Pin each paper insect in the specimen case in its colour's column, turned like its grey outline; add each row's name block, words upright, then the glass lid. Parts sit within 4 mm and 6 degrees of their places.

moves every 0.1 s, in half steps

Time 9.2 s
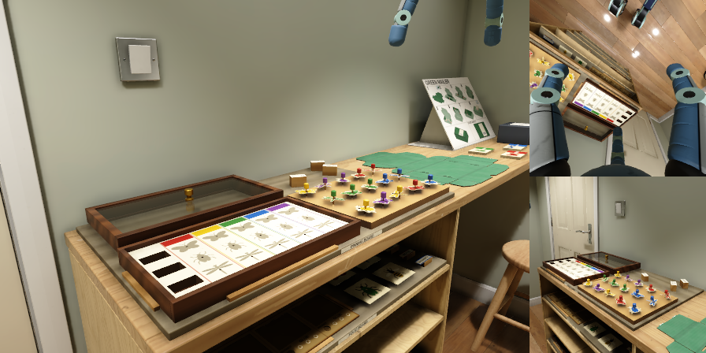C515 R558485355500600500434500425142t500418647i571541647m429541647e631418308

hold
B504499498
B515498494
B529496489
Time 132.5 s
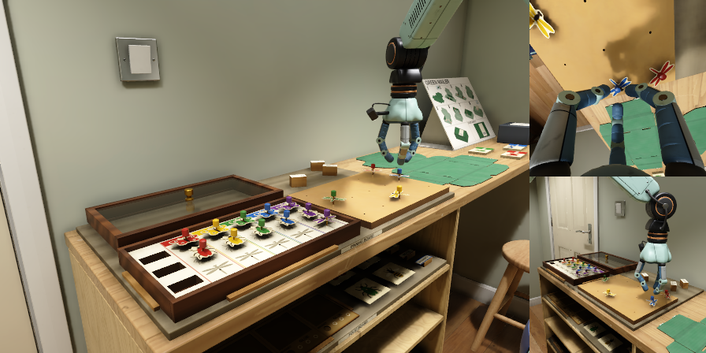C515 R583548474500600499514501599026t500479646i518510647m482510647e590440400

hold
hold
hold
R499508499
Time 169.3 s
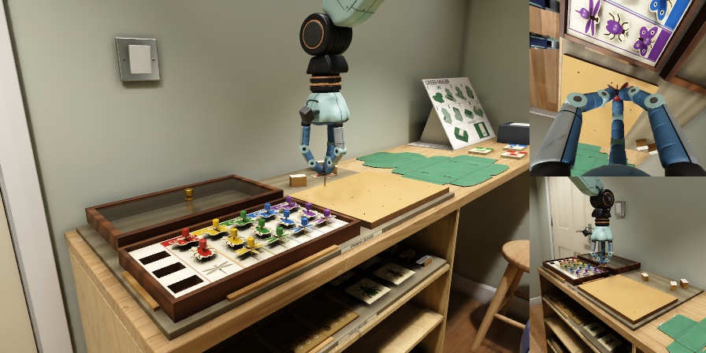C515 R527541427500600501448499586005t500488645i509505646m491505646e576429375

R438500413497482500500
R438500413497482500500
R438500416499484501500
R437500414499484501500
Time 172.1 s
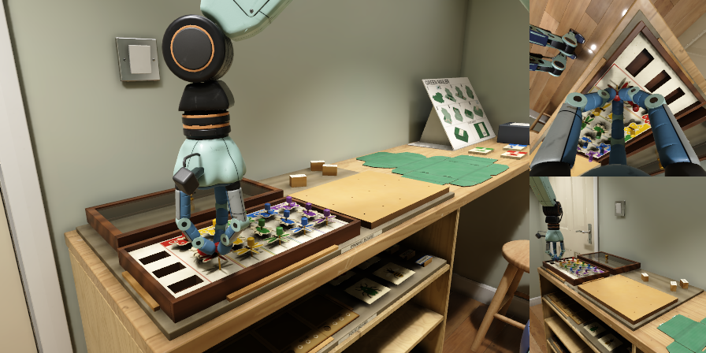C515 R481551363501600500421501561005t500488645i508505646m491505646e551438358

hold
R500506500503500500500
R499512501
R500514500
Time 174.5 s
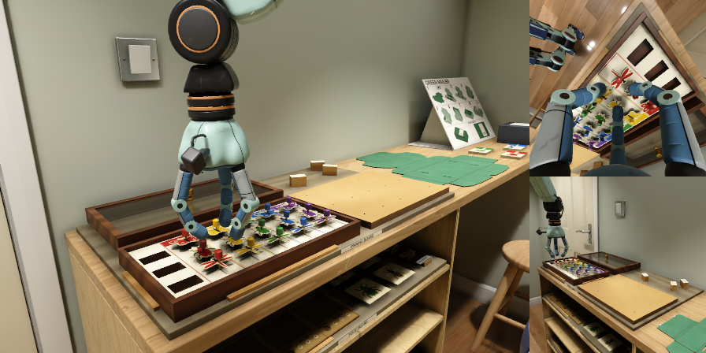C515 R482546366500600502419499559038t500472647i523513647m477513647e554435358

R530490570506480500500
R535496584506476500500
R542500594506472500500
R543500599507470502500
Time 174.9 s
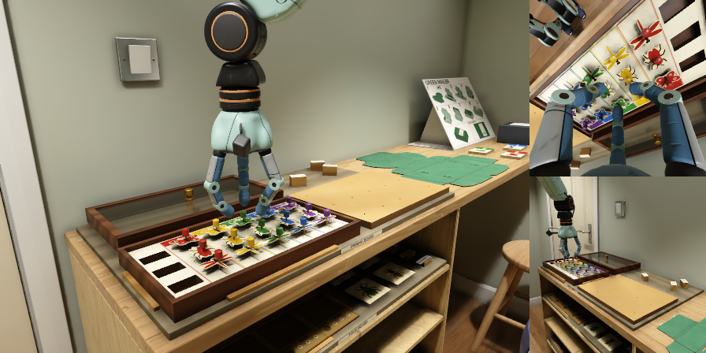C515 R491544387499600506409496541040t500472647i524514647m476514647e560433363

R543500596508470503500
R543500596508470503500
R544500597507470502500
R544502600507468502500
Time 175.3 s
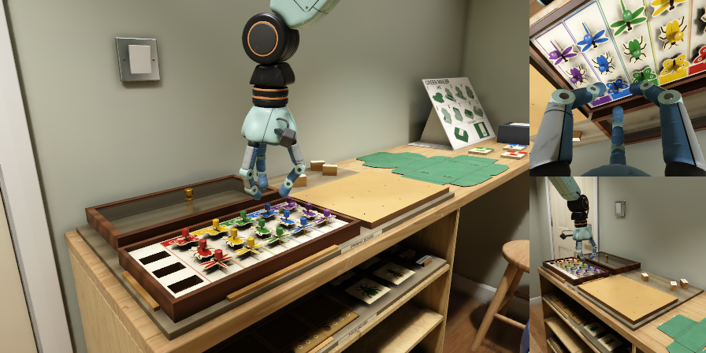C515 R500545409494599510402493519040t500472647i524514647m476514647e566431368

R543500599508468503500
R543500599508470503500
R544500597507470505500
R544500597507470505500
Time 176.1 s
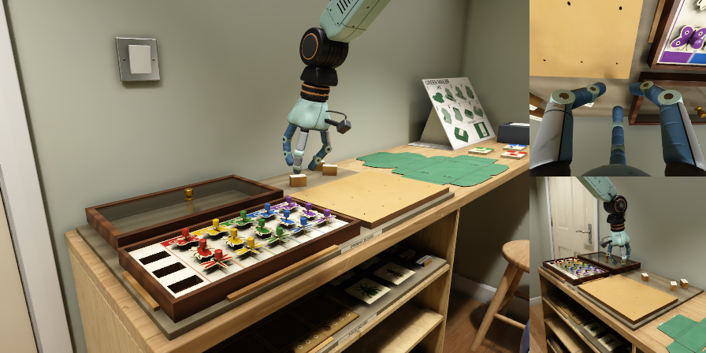C515 R519544453481597513405485472040t500472647i524514647m476514647e572435384

R544502600505470506500
R544500600505468506500
R543500599504470507500
R543502599504470507500
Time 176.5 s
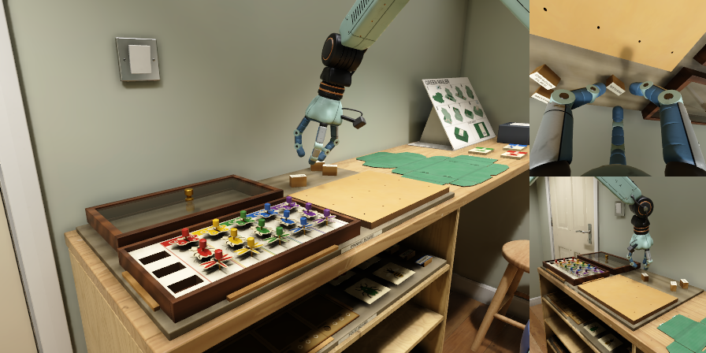C515 R528545474473596510415482451040t500472647i524514647m476514647e575442396

R543502599504470507500
R544502600504470507500
R543506596504470507500
R538510587504474507500
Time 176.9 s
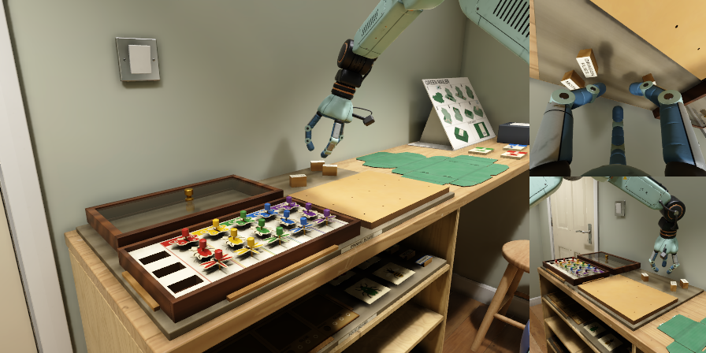C515 R538545495467594505429479432040t500472647i524514647m476514647e580455411

R529510568503480506500
R521508548501486504500
R510504526501492501500
R505502512501496501500
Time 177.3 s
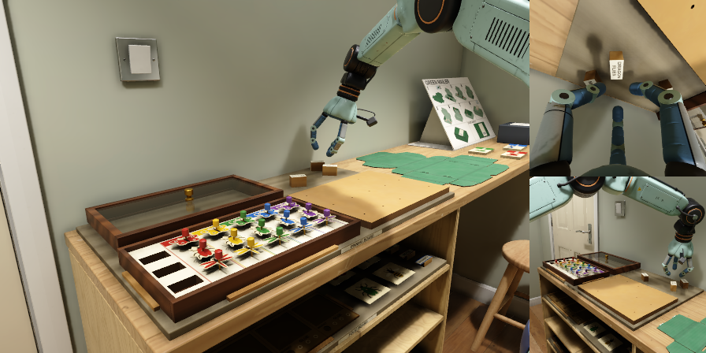C515 R541547504464593502437478426040t500472647i524514647m476514647e582467421

R501500504
hold
hold
R500508497
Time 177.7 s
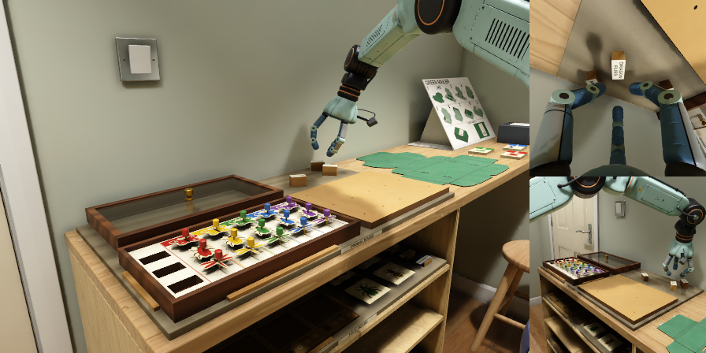C515 R541547505464593502437477426040t500472647i524514647m476514647e583468421

R502518496500502500500
R504526496500504500500
R504532496500504500500
R503530497
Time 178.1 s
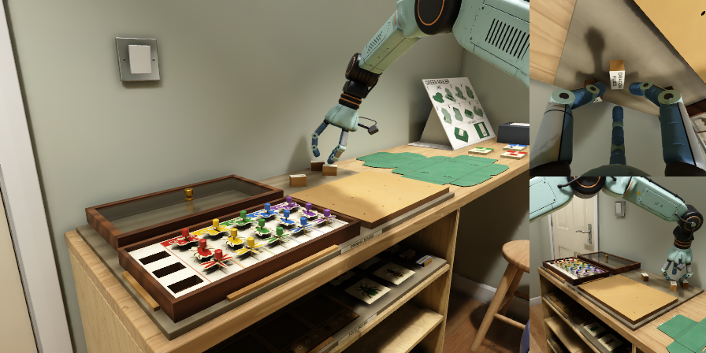C515 R542553504464593503435477427040t500472647i524514647m476514647e583468421

R501526499
R500520500
R500516500
R500510500
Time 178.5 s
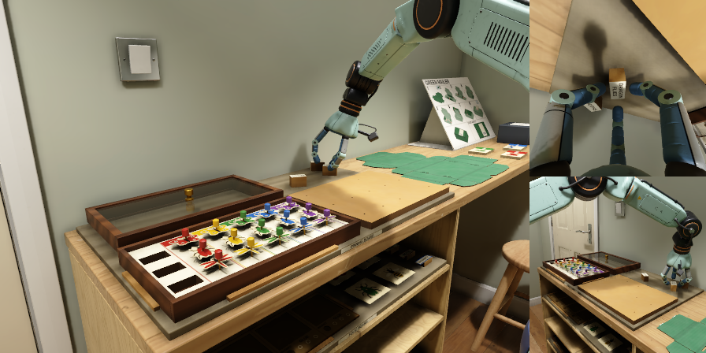C515 R542557504464593503435477427040t500472647i524514647m476514647e583469422

hold
hold
Rt500506500i495497500m505497500
hold
Rt500506500i495497500m505497500
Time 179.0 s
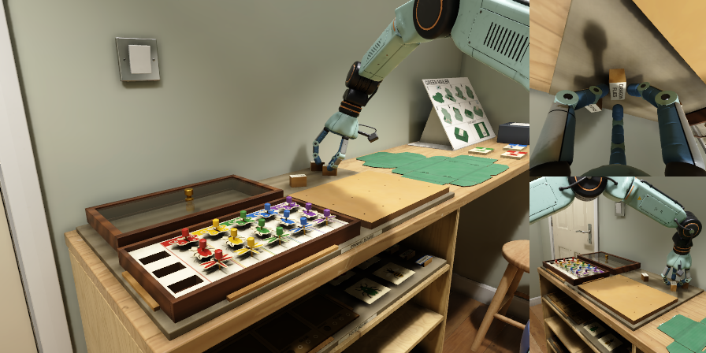C515 R542557504464593503435477427031t500477647i520512647m480512647e582469422

Rt500502499i498499499m502498499
Rt500505498i494496497m506496497
Rt500502499i497498499m503498499
Rt500504499i495497498m505497498
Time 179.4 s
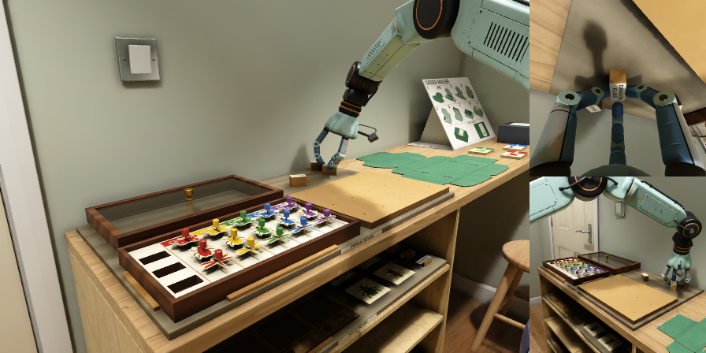C515 R542557504464593503435477427023t500480646i517510646m484509645e582469422

hold
Rt500504499
Ri497496499
hold
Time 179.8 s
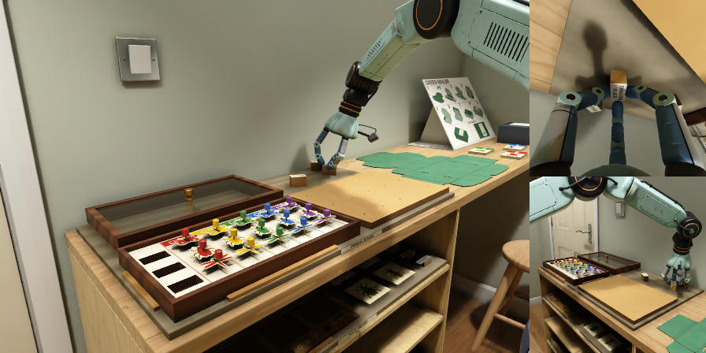C515 R542557504464593503435477427020t500480646i516511646m487507644e582469422

hold
R500492500
R500480500
R500464500
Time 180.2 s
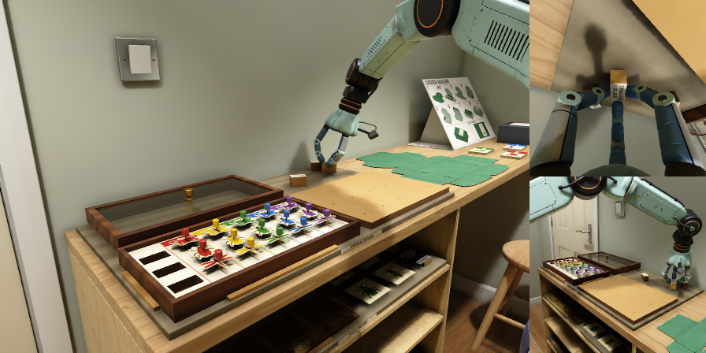C515 R542555504464593503435477427020t500480646i516511646m487507644e583469421

R499450496
R494444484499504499500t500504499i497495498m501500500
R485448471500510497500
R475462448501520499500
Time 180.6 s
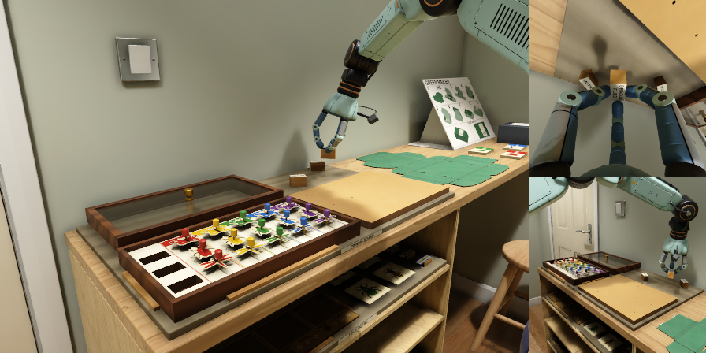C515 R540543499465593506431478431020t500481646i516511646m488507644e582461417

R464478427503530497500
R458490411502536496500
R456496406500540494500t500503499i498495499m499500501
R454498404500542494500i498496499
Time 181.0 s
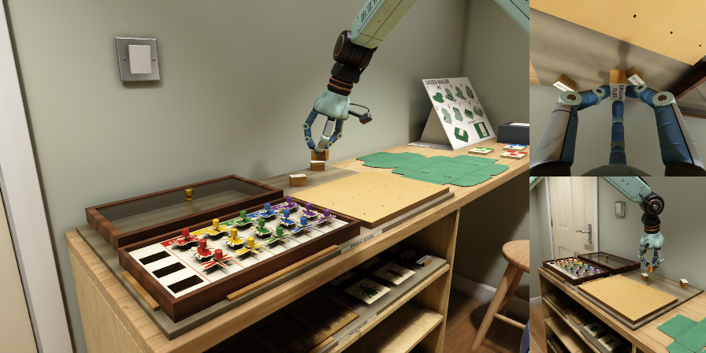C515 R532541483470594515416481450020t500480647i517510646m488507644e578444400

R453500403500542494500t500502499i499496499m498501501
R453500403500542494500
R452500401500544494500t500501499i499497499m498501501
R450500402499544493500i499498499
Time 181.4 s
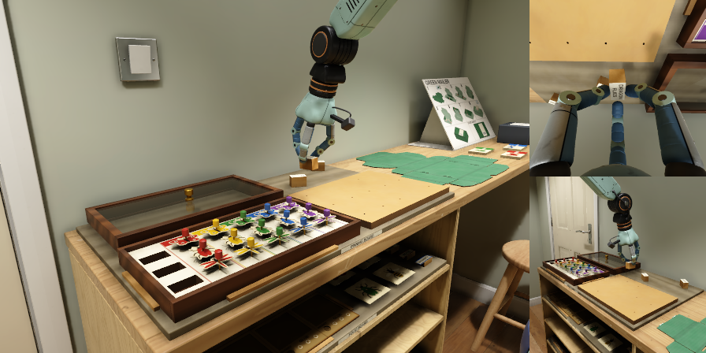C515 R521541459481595526403485483022t500480646i518510647m486508645e575435385

R451500404497542494500t500503499i498498499
R453500405497542494500t500504499i496497498m502499499
R453498405499544496500i495496498
R453500405499544496500t500504499m503498499
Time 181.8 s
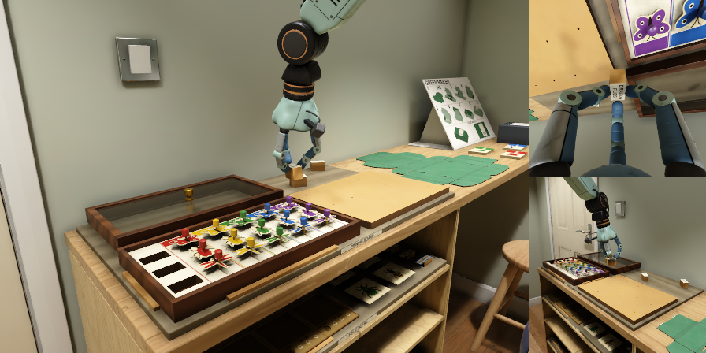C515 R511541438494595529402489514021t500480647i517510646m487508645e571432375

R451500404497544494500m501499499
R450500402496546496500i497496499
R451500407496544496500t500503499i499497499m498501501
R453500405496544496500t500502499m498502501
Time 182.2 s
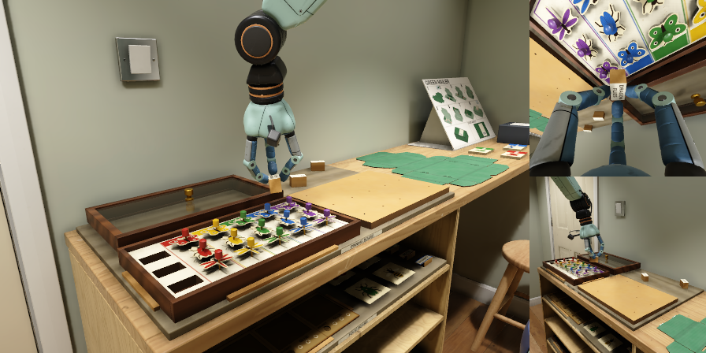C515 R501541416507596527411493546021t500481647i517511647m487507645e563433369

R453500405497544497500i499497499m498502501
R451502404496544498500t500501499i499498499m498501501
R451500404495544497500
R451500407495542497500t500502499i498497499
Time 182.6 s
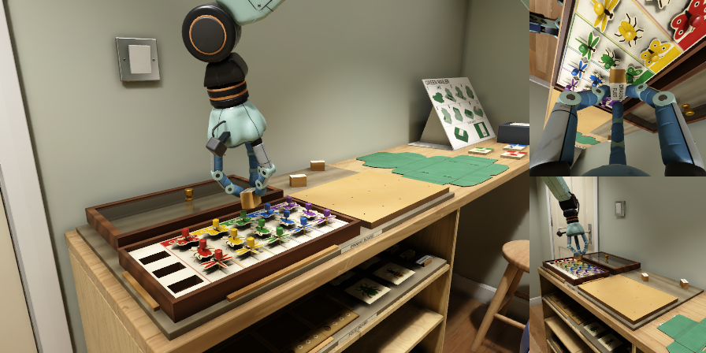C515 R492541397516596522428496569023t500480646i518511647m485508646e554437364

R450502405495542497500t500504499i496496498m502499499
R453502405495544497500i495495498m503498499
R453500405494544500500
R453500408494542500500i496496498
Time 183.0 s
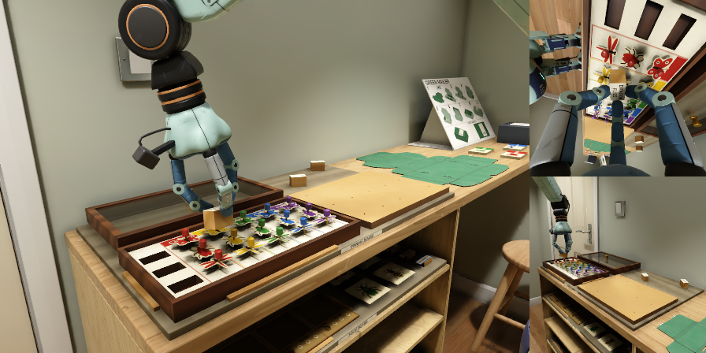C515 R480541373524597511458500591020t500480647i517510646m487507645e545443359

R457502413494538500500t500503499i497497499m499501500
R464510427496532498500t500502499i499497499
R473520446497524500500i499497499m498502501
R483528467497514500500i500498499m498501501
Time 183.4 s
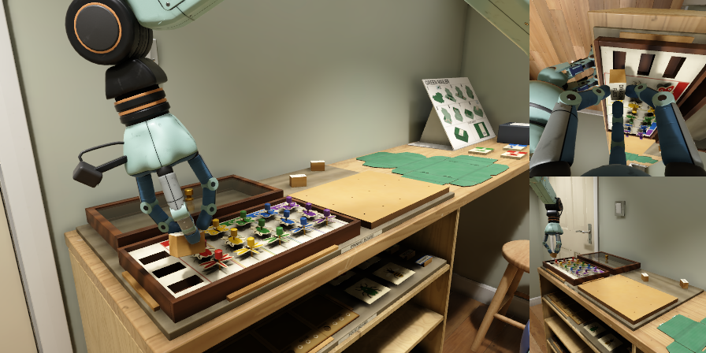C515 R473544358526596503479503598022t500480647i517510647m486508645e537449354

R491528484499506501500m498501501
R497520494t500501499
R500512497t500502499i497497499m500500499
R500504500t500503499i496496498m502499499
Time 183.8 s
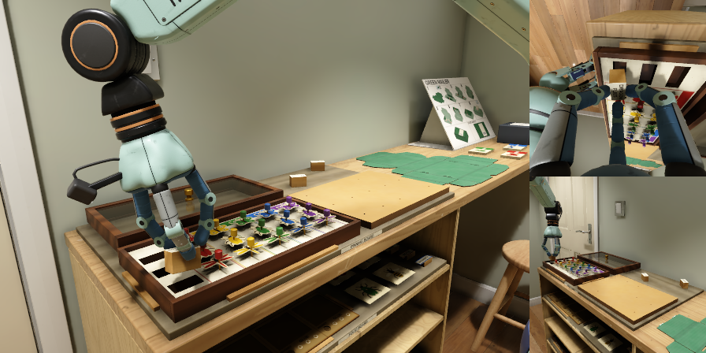C515 R473548357526597502480503598023t500480646i518510646m485509646e535451354

Rt500504499i494496498m503498499
Rt500505499m503498499
Ri495495498
R500502500t500503499i498496499m499500500
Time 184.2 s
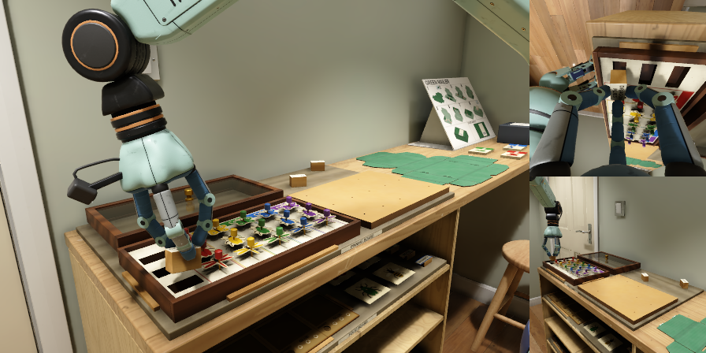C515 R473548357526597502480503598019t500481647i516511646m488507645e535451354

R500506500497498500500t500502499i499496499m498501501
R499510499496496498500i500496499
R499512499t500501499i500497499m498502501
R499516501499500499500i499498499
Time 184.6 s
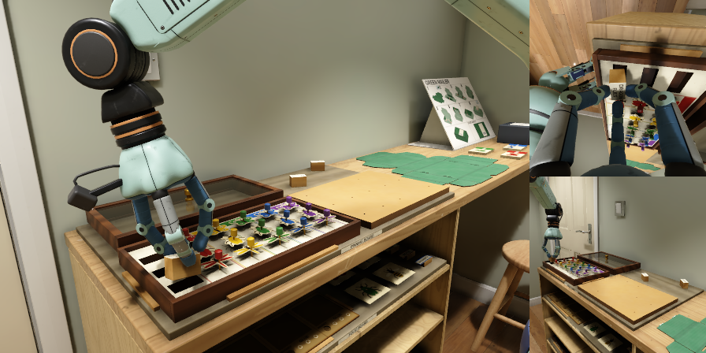C515 R472550357527596501478505598022t500480647i518510647m486508645e534452354

R500514503
R501512501t500502499i498498499
R503508503t500504499i496497498m501499499
R501504504i495496498m502498499
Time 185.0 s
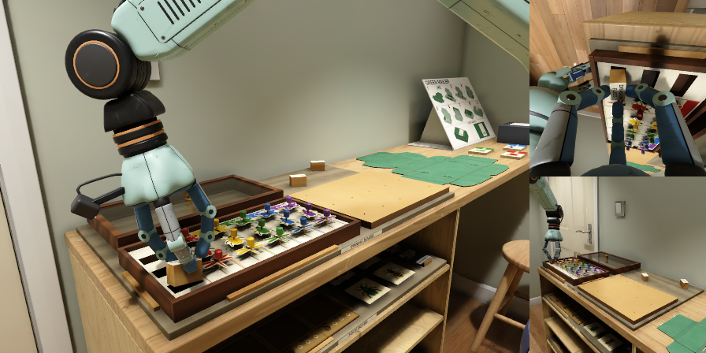C515 R473553357527596500479506598022t500480646i517511646m486508645e533453354

R501502501504500502500t500504499m503498499
R501502499510500502500
R500504494518500500500i497496498m500501500
R499508490524498500500t500502499i498497499m498501501
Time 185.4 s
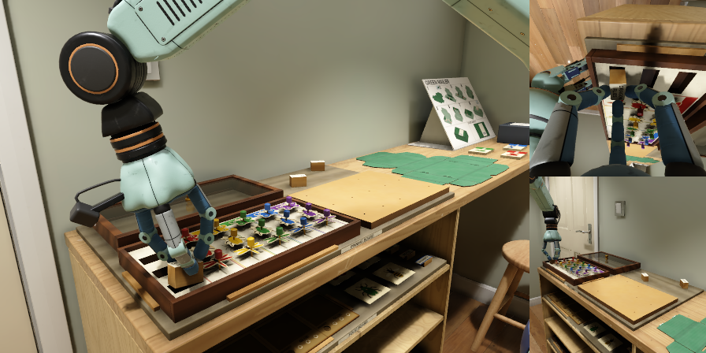C515 R473553357527596510479496598020t500480647i517510646m488507645e533453352

R499510487528498502500i499497499
R501510489528500502500i500498499m497501501
R500508492520500501500i500498500
R500506497t500501500
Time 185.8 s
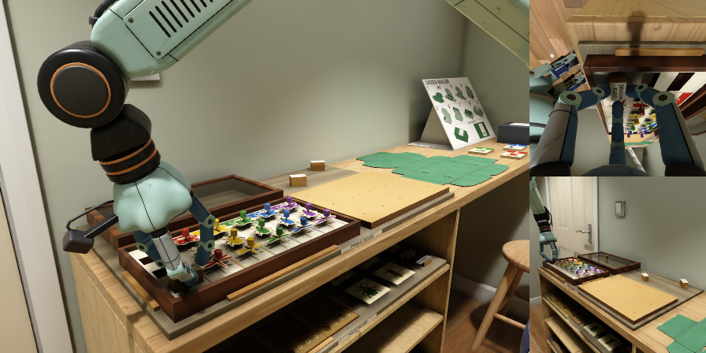C515 R473555355525593526478480596023t500480647i518511647m485508646e532454347

R500504500t500502499i497497499m501500500
Rt500503499
hold
hold
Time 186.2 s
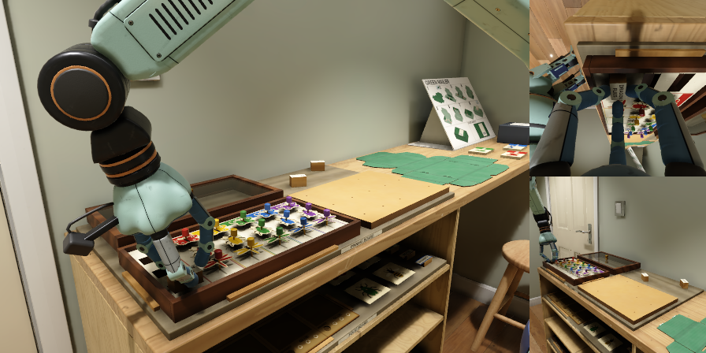C515 R473556355525593526478480595022t500480646i517511647m486508646e532454347

Rt500501500i499498499
Rt500499500i500499500
Rt500498500i502501500m498501500
Rt500496500i504502500m495503500
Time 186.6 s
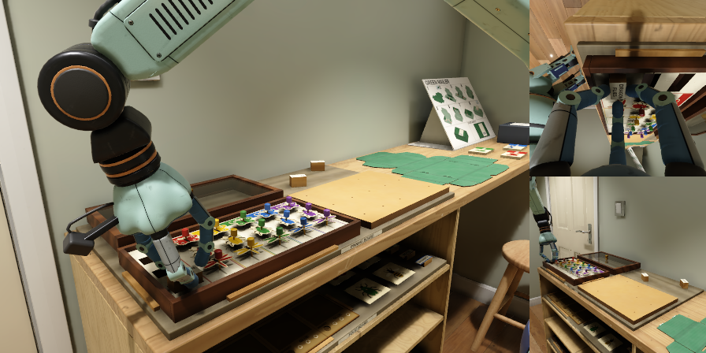C515 R473556355525593526478480595024t500478647i519511647m485509646e532454347

hold
Rm496502500
Rm497501501
Rm498501501
Rm498501501
R500498500
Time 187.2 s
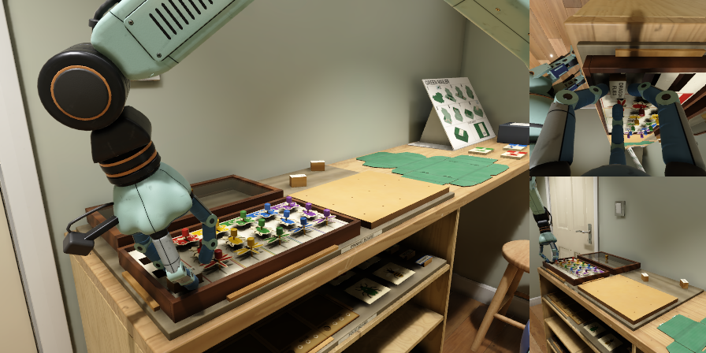C515 R473556355525593525478480595032t500476647i521513647m480511646e532454347

hold
hold
hold
R500490500
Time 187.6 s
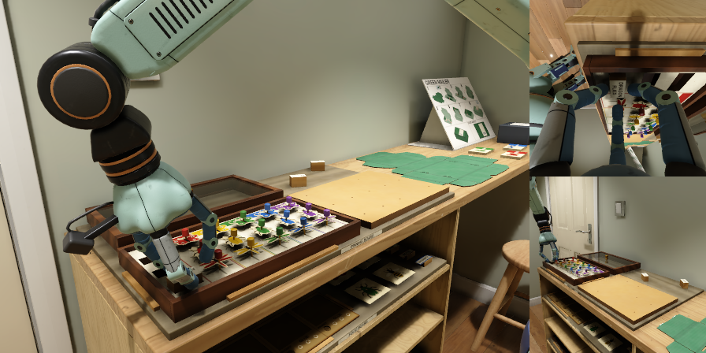C515 R473555355525593525478480595033t500476647i521513647m479512647e532454347

R500478500t500496500i503501500m497502500
R500464503
R502456509m497502500
R511462525500504500500
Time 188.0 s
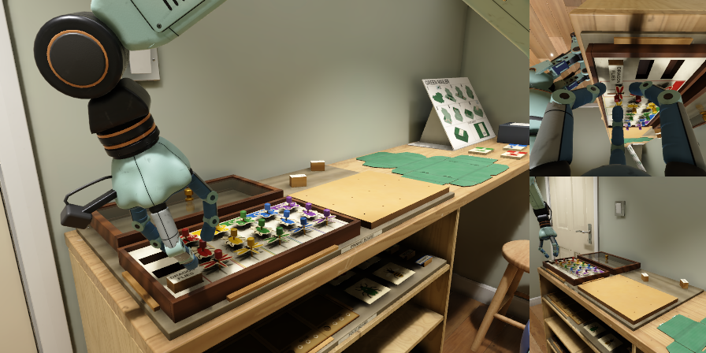C515 R473547357525593525479480596040t500472647i524514647m476514647e535451347

R517474543500506500500
R525488567500508500500
R532496587500510500500
R539500597500512500500
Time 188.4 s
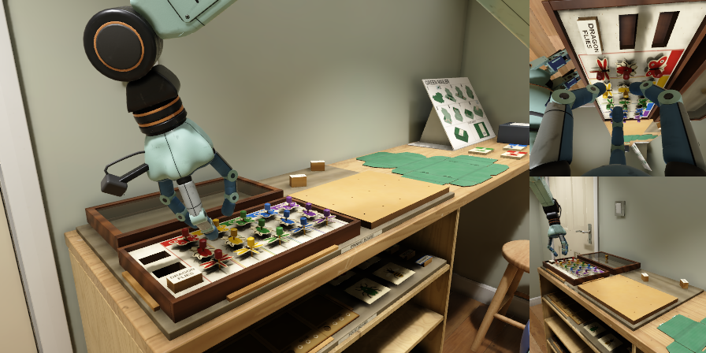C515 R479545373527593523485480597040t500472647i524514647m476514647e539447354

R541500603501512499500
R541500603503512500500
R540500601501512501500
R540500601500512500500
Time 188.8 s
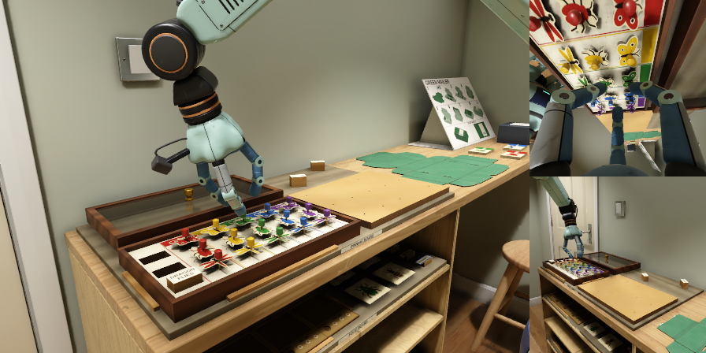C515 R488545395528594521495480598040t500472647i524514647m476514647e544445363

R540500604501512499500
R538500603503512500500
R541500603503512500500
R541500603500512500500
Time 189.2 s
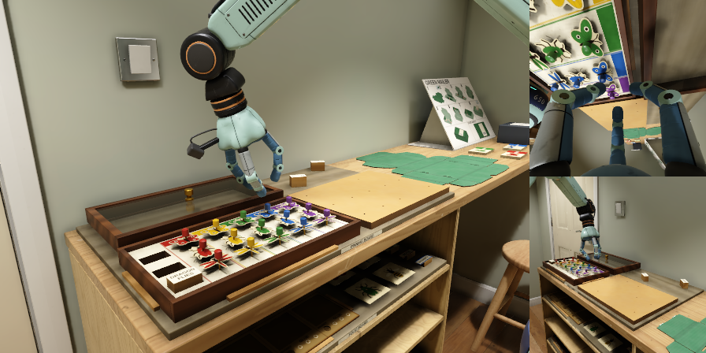C515 R496545415530593519503479598040t500472647i524514647m476514647e548446373

R538500603500512500500
R540500604503512500500
R541500603503512500500
R541500603503512500500
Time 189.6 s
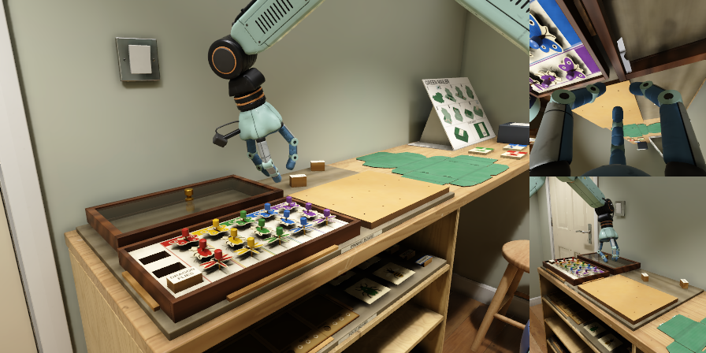C515 R506545441532593516513479597040t500472647i524514647m476514647e550449383

R540502604501512499500
R538502603501512499500
R541504603503512500500
R539506597501512501500
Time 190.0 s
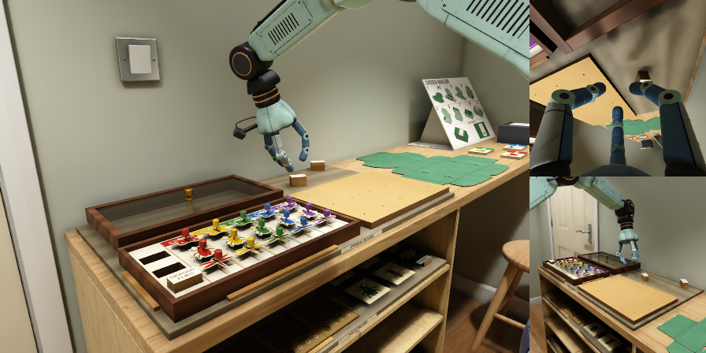C515 R513545461533593514521478595040t500472647i524514647m476514647e551458395

R535508590501512501500
R527508572501508499500
R517508549501504499500
R510506526503502500500
